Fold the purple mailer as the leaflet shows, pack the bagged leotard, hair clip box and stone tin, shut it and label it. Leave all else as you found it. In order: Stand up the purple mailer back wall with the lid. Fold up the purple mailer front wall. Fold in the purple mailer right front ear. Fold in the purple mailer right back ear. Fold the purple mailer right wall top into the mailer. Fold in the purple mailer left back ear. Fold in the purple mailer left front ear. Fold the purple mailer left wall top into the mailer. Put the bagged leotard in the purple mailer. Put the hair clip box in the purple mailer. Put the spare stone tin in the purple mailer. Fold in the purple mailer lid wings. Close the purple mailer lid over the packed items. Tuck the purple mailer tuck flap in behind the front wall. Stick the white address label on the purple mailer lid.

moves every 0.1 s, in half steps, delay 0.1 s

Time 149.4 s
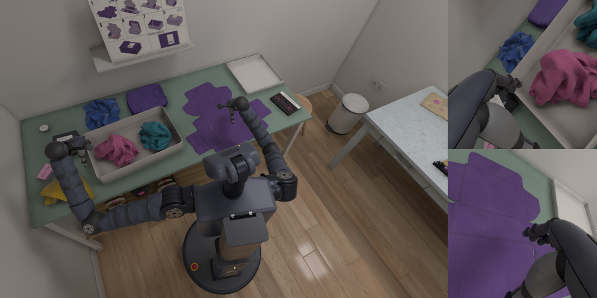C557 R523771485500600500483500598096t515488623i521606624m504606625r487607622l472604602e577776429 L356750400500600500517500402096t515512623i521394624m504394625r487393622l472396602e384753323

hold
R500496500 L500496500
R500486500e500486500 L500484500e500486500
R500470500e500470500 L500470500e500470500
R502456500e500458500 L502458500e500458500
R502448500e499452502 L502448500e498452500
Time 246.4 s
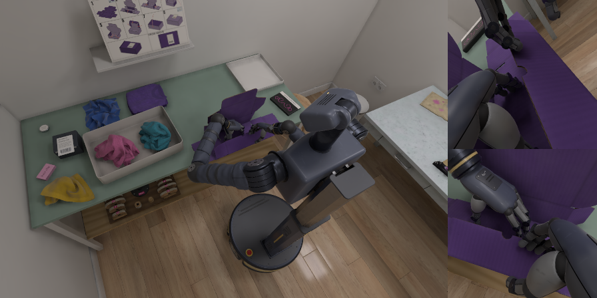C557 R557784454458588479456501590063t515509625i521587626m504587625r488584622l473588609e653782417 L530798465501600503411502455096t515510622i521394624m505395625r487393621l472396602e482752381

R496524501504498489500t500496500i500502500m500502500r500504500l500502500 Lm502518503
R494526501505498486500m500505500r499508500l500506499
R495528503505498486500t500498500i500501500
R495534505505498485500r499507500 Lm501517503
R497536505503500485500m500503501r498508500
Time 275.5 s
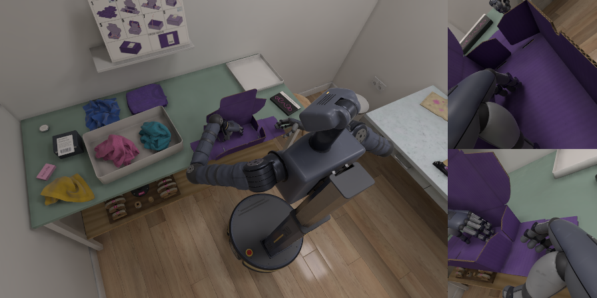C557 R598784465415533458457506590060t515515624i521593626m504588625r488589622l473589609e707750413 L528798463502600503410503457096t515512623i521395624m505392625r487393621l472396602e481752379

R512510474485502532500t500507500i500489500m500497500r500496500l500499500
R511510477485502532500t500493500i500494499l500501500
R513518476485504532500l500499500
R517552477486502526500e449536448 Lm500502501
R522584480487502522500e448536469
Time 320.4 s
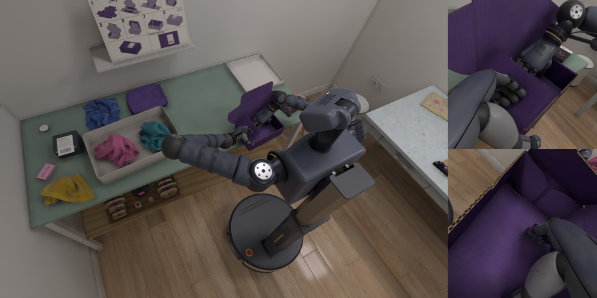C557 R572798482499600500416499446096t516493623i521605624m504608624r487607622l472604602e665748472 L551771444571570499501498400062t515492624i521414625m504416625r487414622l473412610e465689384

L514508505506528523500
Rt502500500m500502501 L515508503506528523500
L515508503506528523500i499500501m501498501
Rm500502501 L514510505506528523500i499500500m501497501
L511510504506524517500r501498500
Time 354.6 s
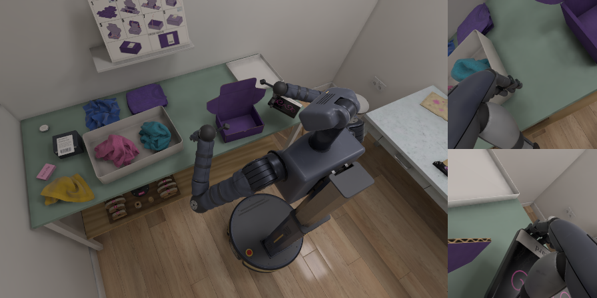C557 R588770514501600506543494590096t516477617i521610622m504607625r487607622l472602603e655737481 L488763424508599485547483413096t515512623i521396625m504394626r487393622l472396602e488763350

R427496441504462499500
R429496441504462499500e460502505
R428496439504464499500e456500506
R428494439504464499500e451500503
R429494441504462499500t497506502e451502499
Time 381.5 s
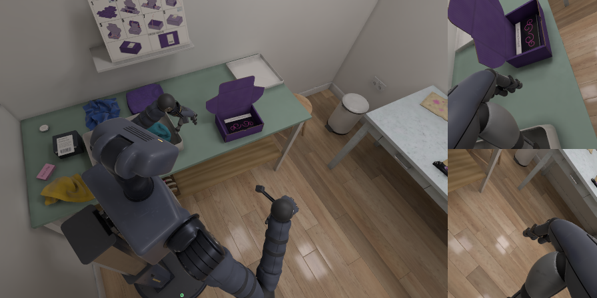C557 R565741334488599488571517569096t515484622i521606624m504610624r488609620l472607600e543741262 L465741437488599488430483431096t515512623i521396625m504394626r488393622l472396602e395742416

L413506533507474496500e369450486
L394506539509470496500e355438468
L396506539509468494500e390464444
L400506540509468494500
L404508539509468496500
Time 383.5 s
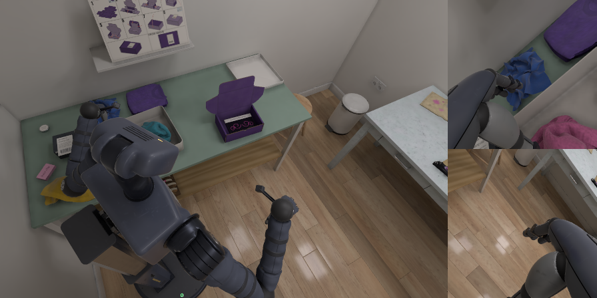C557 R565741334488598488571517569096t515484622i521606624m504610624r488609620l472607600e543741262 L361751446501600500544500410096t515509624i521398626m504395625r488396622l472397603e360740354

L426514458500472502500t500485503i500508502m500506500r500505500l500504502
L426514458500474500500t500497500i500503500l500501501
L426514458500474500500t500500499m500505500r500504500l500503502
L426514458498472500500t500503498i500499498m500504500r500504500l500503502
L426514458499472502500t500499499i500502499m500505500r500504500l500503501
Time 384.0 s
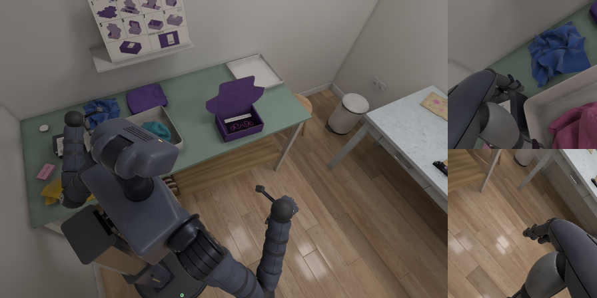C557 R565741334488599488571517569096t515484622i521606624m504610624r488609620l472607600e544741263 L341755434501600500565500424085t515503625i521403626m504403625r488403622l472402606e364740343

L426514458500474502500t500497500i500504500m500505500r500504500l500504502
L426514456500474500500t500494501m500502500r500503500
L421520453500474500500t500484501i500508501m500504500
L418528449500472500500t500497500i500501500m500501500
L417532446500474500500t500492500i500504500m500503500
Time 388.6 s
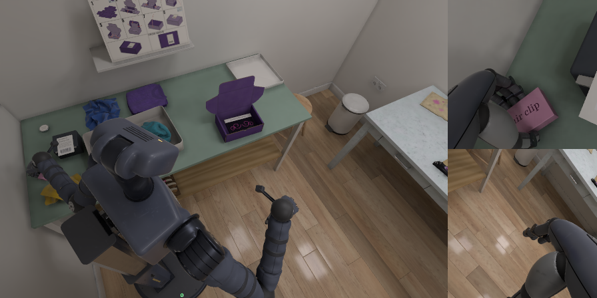C557 R565741334488599488571517569096t515484622i521606624m504610624r488609620l472607600e544741263 L286798399500600500598500479045t516485624i521424625m504425625r488426622l473428609e371745341

Lr500502499
hold
Lt499488499
hold
hold
L500472500
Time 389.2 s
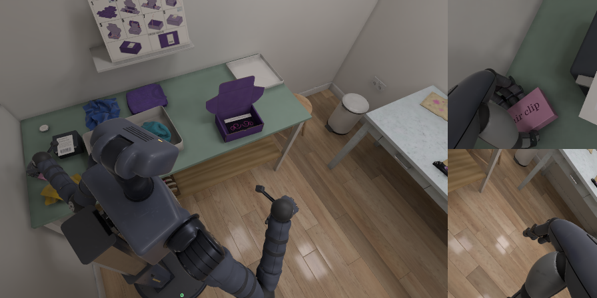C557 R565741334488599488571517569096t515484622i521606624m504610624r488609620l472607600e544741263 L286798399500600500598500479045t516485624i521425625m504425625r487426621l473429609e371745341

L500440500
L500414500
L502400501t499487498r500501500
L510400508500504500500
L523414517500508500500e478474485
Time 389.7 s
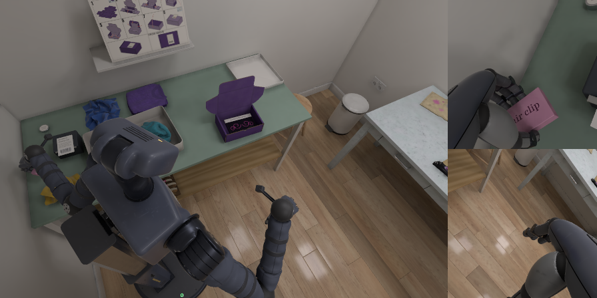C557 R565741334488599488571517569096t515484622i521606624m504610624r488609620l472607600e544741263 L287778399499600500598501478045t516485624i521424625m504425625r487426621l473429609e367740336

L551440535500516498500
L575462550500524498500
L588474557500526500500
L588474559500526500500
L588474559500528498500
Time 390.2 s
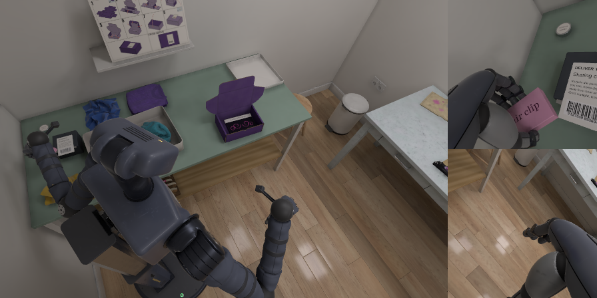C557 R565741334488599488571517569096t515484622i521606624m504610624r488609620l472607600e543741262 L304765411499600500592501461045t515485624i521424625m504425625r487425622l473429609e367739335

L586474560500528498500
L586474560500528498500
L588476557500528498500
L589484557500528498500
L591490557500530500500
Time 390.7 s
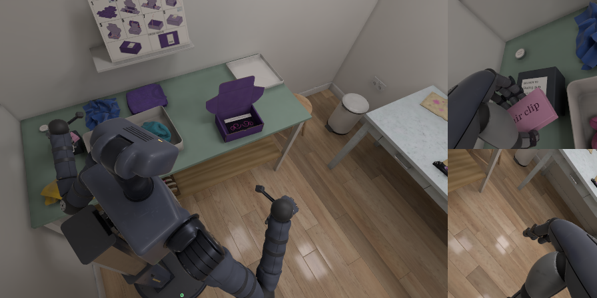C557 R565741334488599488571517569096t515484622i521606624m504610624r488609620l472607600e543741262 L328758427500600499579500438045t515485624i521424625m504425625r487425622l473429609e366741341

L593496554500532500500
L592498552501534498500
L592498552501534498500
L595496554500532500500e489502542
L595496554500532500500
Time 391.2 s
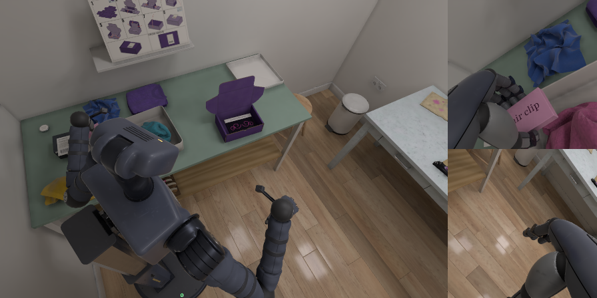C557 R565741334488599488571517569096t515484622i521606624m504610624r488609620l472607600e543741262 L353757441499600499556500417045t515485624i521424625m504425625r487425622l473429609e364743350

L594498552500532498500
L597498545500532498500
L599498536500532498500
L603500527501534498500
L605500520502534500500
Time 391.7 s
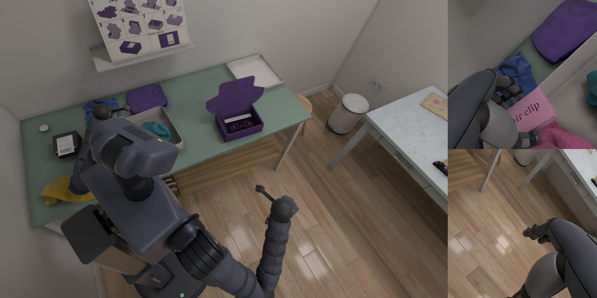C557 R565741334488599488571517569096t515484622i521606624m504610624r488609620l472607600e543741262 L380757453500600499529499404045t515485624i521424625m504425625r487425622l473429609e364744363

L607498518500534500500e501502549
L605500518500532498500e503500555
L605500520500532498500
L605500520500534498500
L605500520500534498500
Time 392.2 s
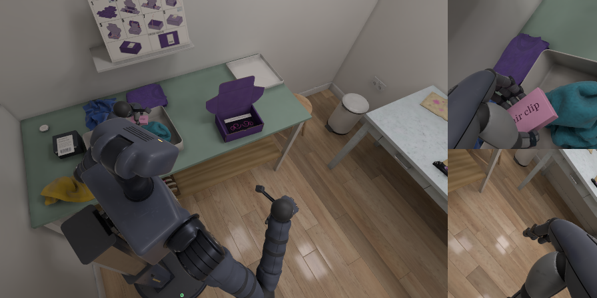C557 R565741334488599488571517569096t515484622i521606624m504610624r488609620l472607600e543741262 L412757459499600499495499400045t515485624i521424625m504425625r487425622l473429609e366745379

L607500516500532498500
L607500508502534500500
L607502499502536500500
L607504491500536498500
L608506487500534498500
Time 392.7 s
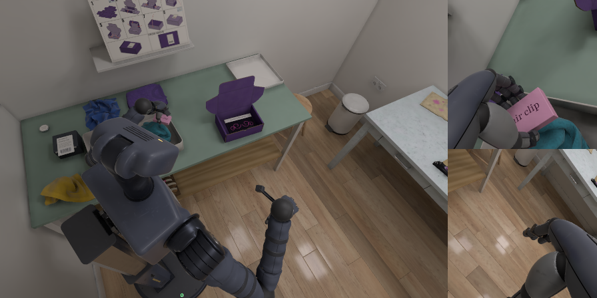C557 R565741334488599488571517569096t515484622i521606624m504610624r488609620l472607600e543741262 L438757461499600500466499406045t515485624i521424625m504425625r487425622l473429609e374745396

L607506485500534498500
L607506485500536498500
L607504485500536498500
L606504489500534498500
L607508499500532498500
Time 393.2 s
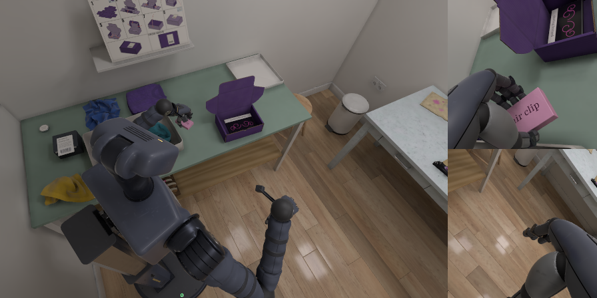C557 R565741334488599488571517569096t515484622i521606624m504610624r488609620l472607600e543741262 L467759457499600499437499422045t515485624i521424625m504425625r487425622l473429609e389745408

L606510512500530498500
L603512525500528498500
L602514533499526496500
L603514535499524496500
L603514535501524498500
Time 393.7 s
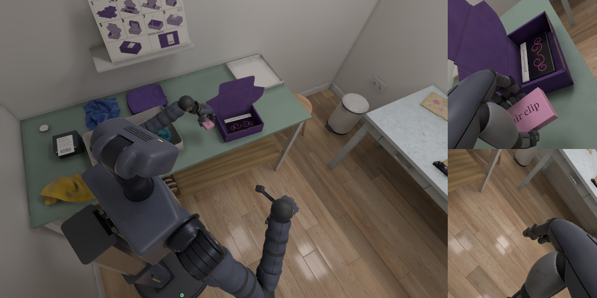C557 R565741334488599488571517569096t515484622i521606624m504610624r488609620l472607600e543741262 L495762463499600499419499441045t515485624i521424625m504425625r487425622l473429609e411743418

L601516538501522498500
L600518542500520498500
L597520545500520498500
L589520545501516498500
L554514528501508498500
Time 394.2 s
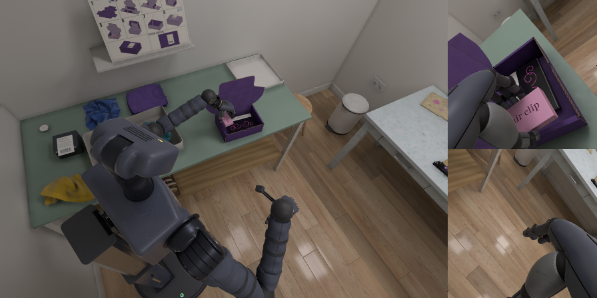C557 R565741334488599488571517569096t515484622i521606624m504610624r488609620l472607600e543741262 L521767474499600499409498459045t515485624i521424625m504425625r487425622l473429609e436733425

hold
hold
L500500498
L500500500
hold
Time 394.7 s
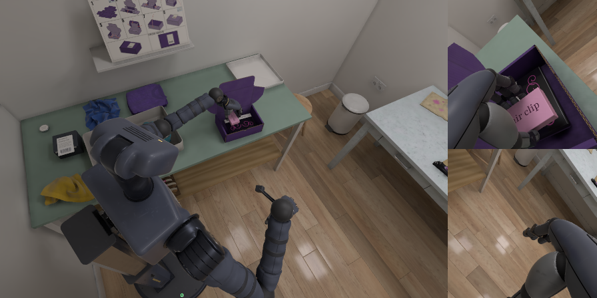C557 R565741334488599488571517569096t515484622i521606624m504610624r488609620l472607600e543741262 L526768476500600500408500461045t515485624i521424625m504425625r487425622l473429609e439732425

hold
L509538512500498500500
L516576523
L513592520500498500500
L504584509
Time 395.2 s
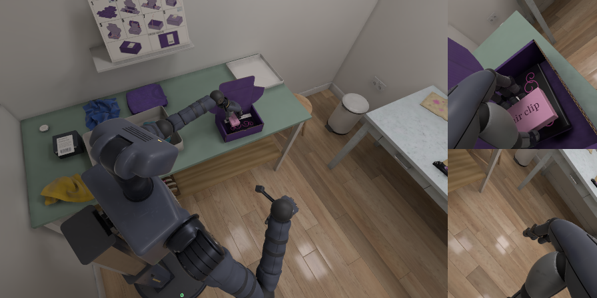C557 R565741334488599488571517569096t515484622i521606624m504610624r488609620l472607600e543741262 L528779480500600499408499460045t515485624i521424625m504425625r487425622l473429609e444731423

L500566502
L498546500t500490499i500504500m500503500r501501500
L500524500t500497500i500501500m500501500
Lt500501500i500499500m500499500r500499500l500499500
Lt500502500i500498500m500498500r499498500l500497500
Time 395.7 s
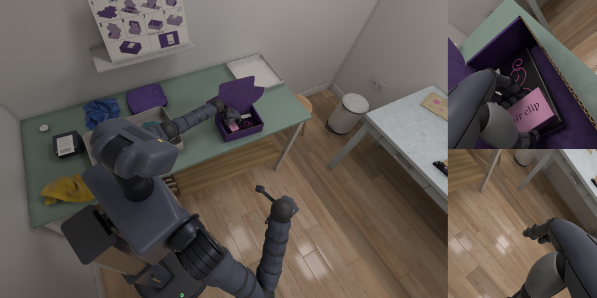C557 R565741334488599488571517569096t515484622i521606624m504610624r488609620l472607600e543741262 L528792480500600499409500459047t515486625i521424625m504424626r488425622l473429609e446731421

Lt500503500i500497500m500497500r499496500l500496500
Lt500504500i500496500m500496500r500495500l500495500
Lt500508500i500491500m500490500r500489500l500487500
Lt500506500
Lt500503500
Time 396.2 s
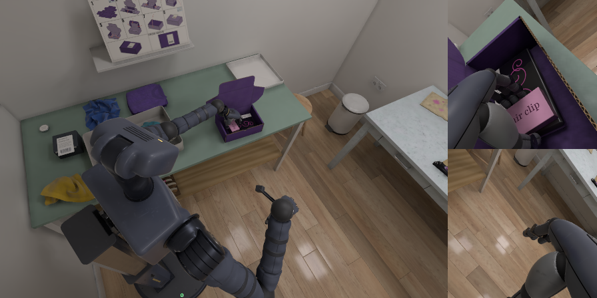C557 R565741334488599488571517569096t515484622i521606624m504610624r488609620l472607600e543741262 L528792480500600500409500459062t515492625i521416625m504416626r487415622l473416610e446731421

hold
Ll500499500
hold
Ll500499500
Ll500498500
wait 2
L500470500
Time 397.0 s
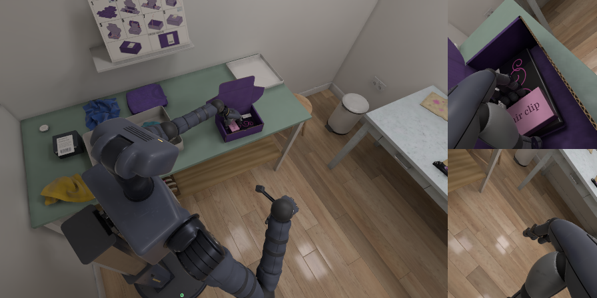C557 R565741334488599488571517569096t515484622i521606624m504610624r488609620l472607600e543741262 L528792480500600500409500459066t515494625i521413625m504413626r487412622l473411609e446731421

L500438498
L497412495
L489406488t500502500i500497500m500498500r500498500l500497499
L477424481500496500500
L465450473500494500500t500504500i500496500m500496500r500496500l499496498
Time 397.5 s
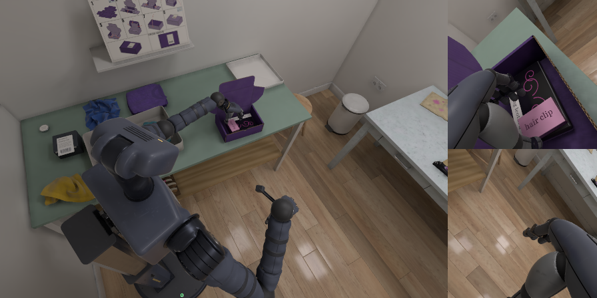C557 R565741334488599488571517569096t515484622i521606624m504610624r488609620l472607600e543741262 L527773479500600500409500459068t515495625i521411625m504412626r487411622l473409609e439733424

L458464471500494500500t500504500i500497500m500496500r500496500
L456468469498494500500t500504500i500496500m500496500r500496500l500496498
L454470470498492500500t500504500i500496500m500496500r500496500l499494498
L454472470498492500500t500504500i500496500m500496500r500496500l499494498
L443474468500490500500t500504500i500496500m500496500r500496500l499494497
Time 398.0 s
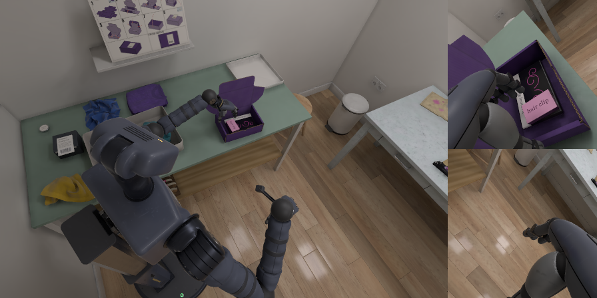C557 R565741334488598488571517569096t515484622i521606624m504610624r488609620l472607600e543741262 L515763471500600500412500453081t515501625i521405625m504405626r487405622l473406607e426738422

L431478467500486500500t500504500i500496500m500495500r500496500l500495498
L420480467498482500500t500504500i500496500r501496500l500496498
L417482468499480502500t500504500i500496500m501496500r501495500l500497499
L415482469499480502500t500504499i500497499m501496499r500496500l500497499
L414482467498480500500t500504499i500497499m500495499r500496500l500497498
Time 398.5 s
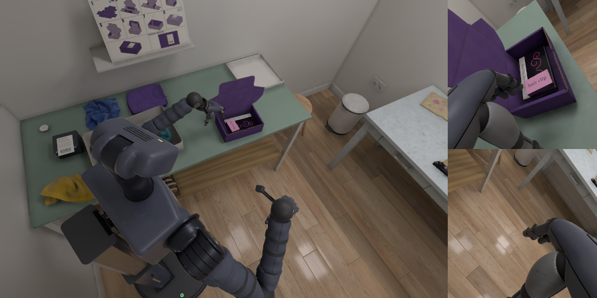C557 R565741334488599488571517569096t515484622i521606624m504610624r488609620l472607600e543741262 L495758462500600500420500440094t515508624i521397625m504399626r488398622l472399604e407743418

L414482467500480500500t500504499i500497499m500496500r500496500l500497498
L413484469500478502500m500497500e435508468
L406486485499476502500
L400488501498472500500
L396490512498470500500
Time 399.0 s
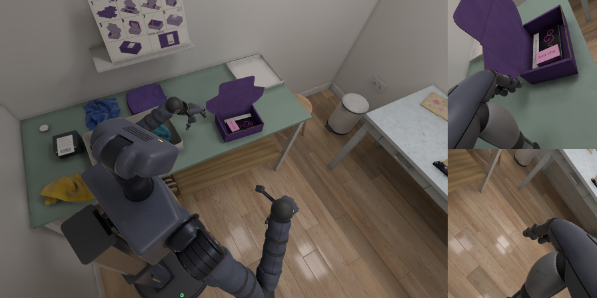C557 R565741334488599488571517569096t515484622i521606624m504610624r488609620l472607600e543741262 L471753455500600500435500424096t515512623i521394624m504394625r488393622l472396602e388744409

L395490515498470500500
L395488515499470502500
L395488515500468502500
L395488515500468502500
L395490515500470502500
